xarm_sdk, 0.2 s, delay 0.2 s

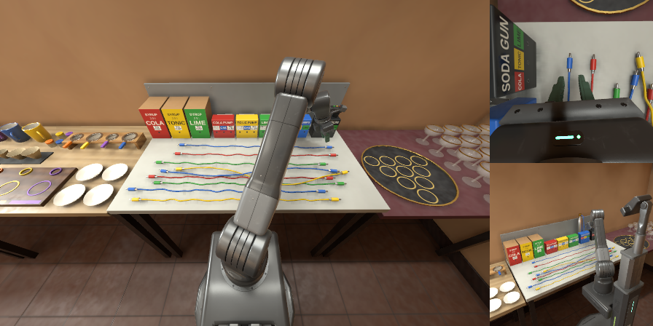R 599 -424 81, 5 -43 -90, -99 -10 -1, 27. Base. Head 0 46. Camera -87 -2 600, 70 0 -72, 0 -100 0
arm.set_servo_cartesian([598.7, -424.0, 81.0, -179.6, -25.9, -84.4])
arm.set_gripper_position(210)
base.move(0.0, 0.0, 0.0)
head.move(-0.1, 45.8)

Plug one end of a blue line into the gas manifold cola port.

arm.set_servo_cartesian([608.6, -436.8, 70.9, -180.0, -25.0, -90.5])
base.move(-0.2, 0.2, 0.0)
